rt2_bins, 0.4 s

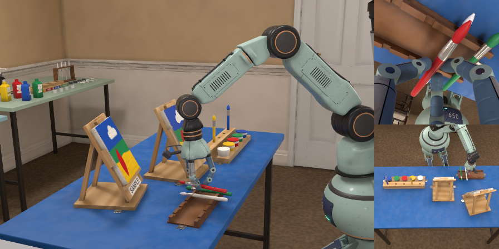R 463 165 71, -14 4 -99, -28 -96 0, 13, tips 0 -16 147, 11 8 146, -12 8 145. Base. Camera 340 1470 608, 12 -96 -25, -99 -12 -1

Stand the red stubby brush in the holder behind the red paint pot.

0 110 57 147 125 90 112 255 128 128 128 128 128 128 127 127 128 128 128 128
